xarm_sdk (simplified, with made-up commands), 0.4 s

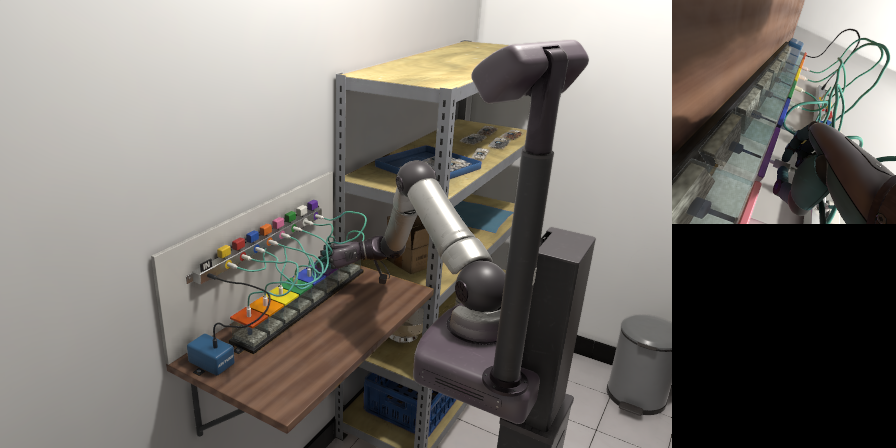R 666 -221 970, 96 -5 -28, 7 99 7, 1, tips 17 34 107, 18 56 108, 7 45 63, -11 43 56, -22 41 51. Base. Camera -328 1153 1854, 51 -76 -41, -83 -56 0
arm.set_servo_cartesian([665.5, -220.9, 970.1, 165.2, 73.3, 161.8])
arm.set_gripper_position(10)
arm.move_thumb(17.3, 34.5, 107.0)
arm.move_index(18.5, 56.2, 108.1)
arm.move_middle(6.5, 45.0, 63.0)
arm.move_ring(-10.6, 42.6, 56.0)
arm.move_little(-21.9, 41.4, 51.0)
base.move(0.0, 0.0, 0.0)

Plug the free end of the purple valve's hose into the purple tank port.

arm.set_servo_cartesian([666.0, -220.9, 962.3, 165.4, 73.0, 162.0])
arm.set_gripper_position(4)
arm.move_thumb(19.5, 52.2, 96.2)
arm.move_index(22.4, 39.4, 97.4)
arm.move_middle(6.5, 44.4, 62.9)
arm.move_ring(-10.3, 42.5, 56.1)
arm.move_little(-21.2, 40.6, 51.6)
